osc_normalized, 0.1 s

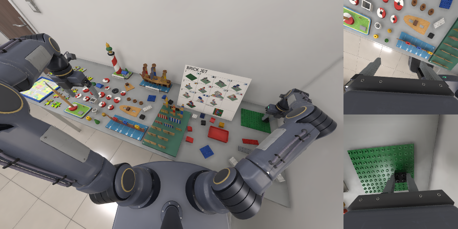R 499 -625 49, 0 0 -100, -28 -96 0, 31. L 415 453 308, 0 0 -100, 0 -100 0, 110. Base. Camera 44 3 716, 56 3 -83, 6 -100 0

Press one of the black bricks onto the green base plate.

[0.000, 0.000, 0.000, 0.000, 0.000, 0.000, 1.00, 0.000, 0.000, 0.000, 0.000, 0.000, 0.000, -1.00, 0.000, 0.000, 0.000]
